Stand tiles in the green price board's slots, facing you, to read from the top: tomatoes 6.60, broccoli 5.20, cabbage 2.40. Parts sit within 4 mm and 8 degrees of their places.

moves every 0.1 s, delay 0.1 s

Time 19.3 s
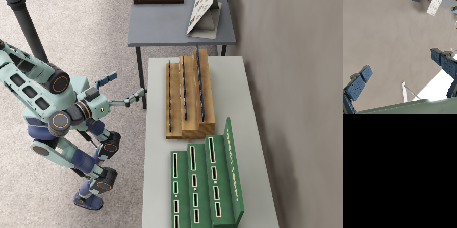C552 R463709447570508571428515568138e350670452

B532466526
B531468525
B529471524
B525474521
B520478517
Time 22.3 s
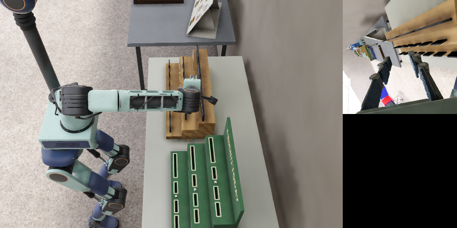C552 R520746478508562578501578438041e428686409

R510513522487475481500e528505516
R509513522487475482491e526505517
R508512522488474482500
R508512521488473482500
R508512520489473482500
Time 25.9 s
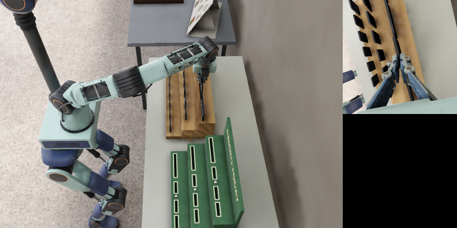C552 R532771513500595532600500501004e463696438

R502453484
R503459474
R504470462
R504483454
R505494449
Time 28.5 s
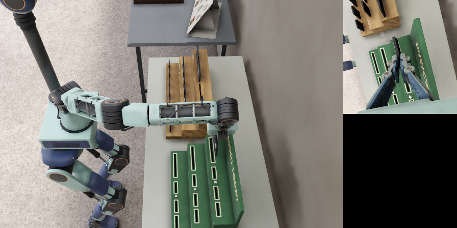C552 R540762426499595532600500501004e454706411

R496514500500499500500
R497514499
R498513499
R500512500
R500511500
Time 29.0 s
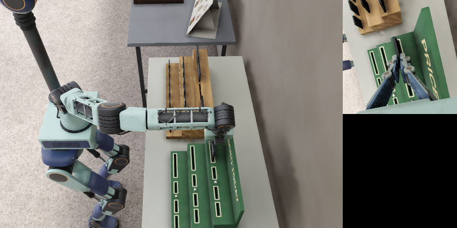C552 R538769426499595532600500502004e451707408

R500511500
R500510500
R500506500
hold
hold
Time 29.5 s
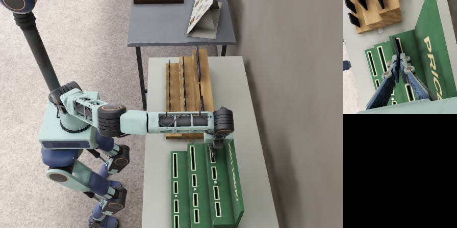C552 R538774426499595532600500502004e451708407

R500500500500500500514
hold
hold
hold
R500498500
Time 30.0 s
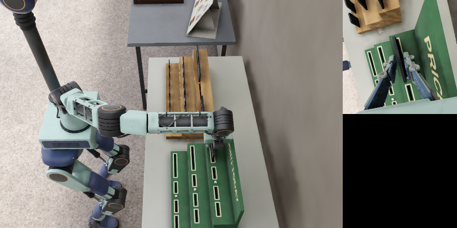C552 R538774426499595532600500502020e451709407

R500492500
R500484501
R498472506500503500500
R496464512500506500504e492483505
R493470521500511499500e484479502
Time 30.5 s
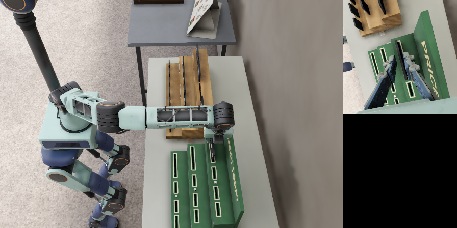C552 R538765427500595532600500499020e451705409

R491484528500515500507e478475502
R489494532500517500500e477475502
R489500532501518500503
R489505531501518500500
R490507530501518500500
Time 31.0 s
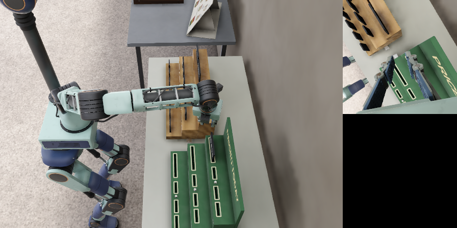C552 R533759443510595530595499469030e439692410

R491509530501518500503
R490510530501518500505
R490510529500517500500
R491509529500517500503
R491509529501518500500
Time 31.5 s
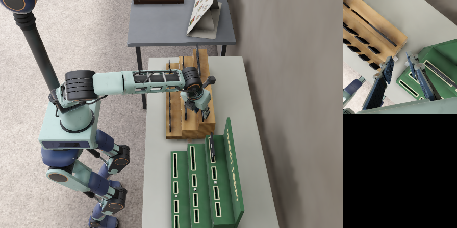C552 R527764459520595525579499439037e431680418

R490509529501518500503
R490510530500518500500
R490510529500517499500e495484528
R490509529500517499503
R490509529501518500506
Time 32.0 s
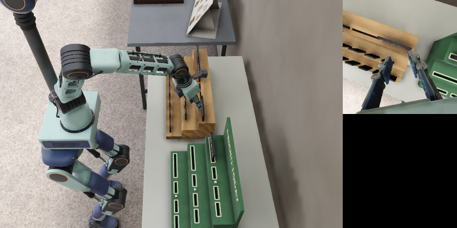C552 R522770475529594517555499416043e427670433

R490510531501518500500
R490511530500517500500
R489512531500518500500
R490513532500518500505
R489515531501518500500
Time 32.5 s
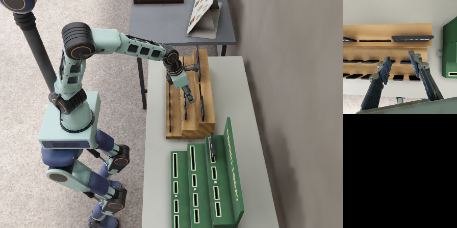C552 R517776492533594507523499403049e426665451

R490517528501516500500
R493516521500511500500
R496514512500506500500
R498507504
R499502501
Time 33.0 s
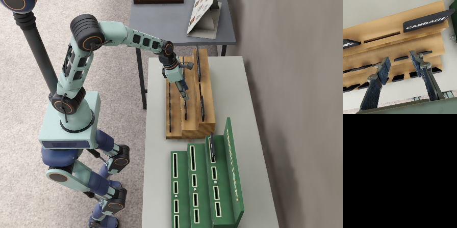C552 R513784503534594500502499400052e431666462

hold
hold
R501507499500501500500
R501515499501501501500
R500520500
R500520500e512507500
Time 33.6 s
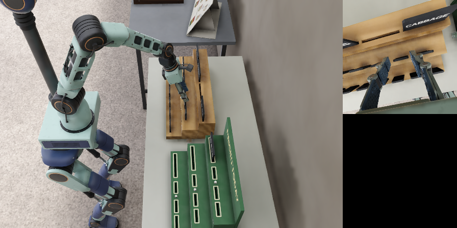C552 R513787503533594500501500400052e434667462

R500518500e511507501
R500514500500500500484e509505502
R499509500e505502502
R500504500e502501501
Re500500501
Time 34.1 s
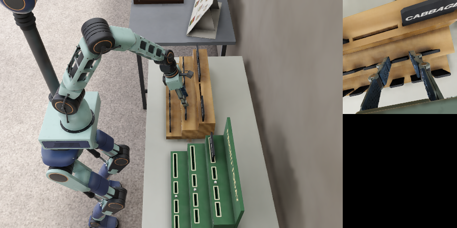C552 R513796503533594501501500400045e439670463

hold
hold
R500501500500500500493
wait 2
R500493500
R500483500
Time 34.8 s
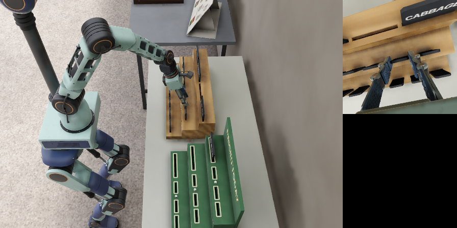C552 R513796503533594501501500400043e439670463

R501468499
R501459495
R503453489
R504454482
R507457473e474491492
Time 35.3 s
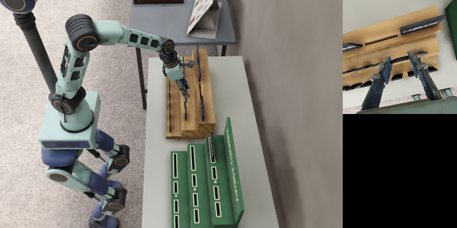C552 R514776500533594501501500400043e428665461

R509463465e478493492
R511471458e483496493
R512478454e489498492
R513483451e493499491
R513487450e498500489
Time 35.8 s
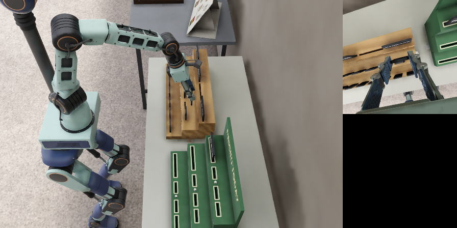C552 R519758479533594501501501400043e417661456

R513489450e500502487
R512489449e502503485
R512489450499501499500e504504483
R512489450
R513489450
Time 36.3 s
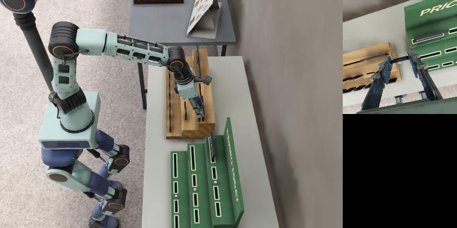C552 R526752451533594501501501400043e417662448

R513489450
R513488449
R513489449
R513492449
R513498449
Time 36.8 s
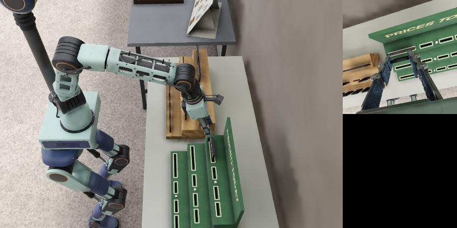C552 R533746423533594501501500400043e422667437

R512510452
R511522458e514519474
R508533469e511517477
R505537482
R502531492
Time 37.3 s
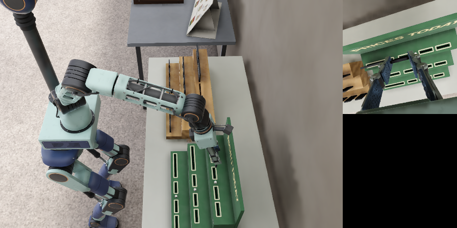C552 R538757401533594501501501400043e430677423

R501519498
R499510500
hold
hold
hold
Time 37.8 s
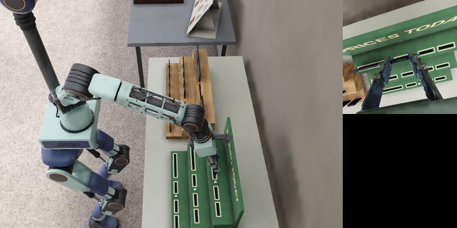C552 R538764400534594500501500400043e431679421

R500505500
R500511499
R500513499500499501500
R500512500
R500512500500500500500
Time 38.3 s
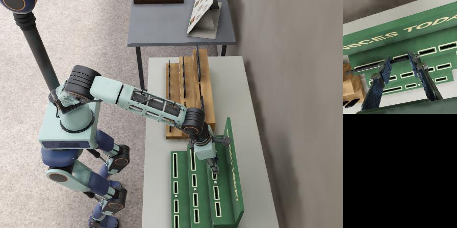C552 R538769400533594500502500400043e432680420

R500513500
R500512500
R500509500
R500505500
hold
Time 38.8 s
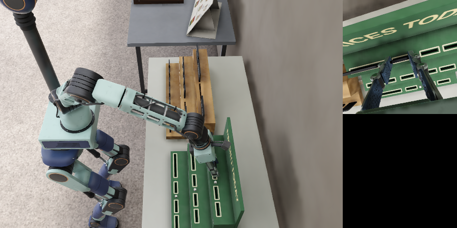C552 R538774400533594500501500400043e433681419

hold
hold
R500500500500500500510
R500500500500500500507
hold
hold
